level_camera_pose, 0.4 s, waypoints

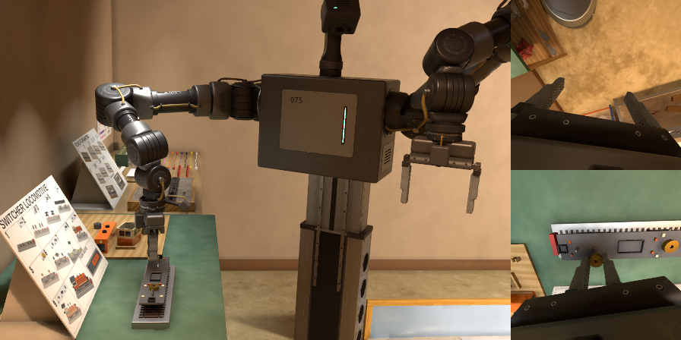R -249 515 1310, 0 100 0, 30 0 -95, 24. L 361 255 981, 0 100 0, 89 0 -45, 110. Base. Camera 605, 1 21 98, 100 -4 0
R438629577500600500530500405024 L590564495500600500589500455110 B500500500

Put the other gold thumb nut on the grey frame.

R439629578500600500531500405013
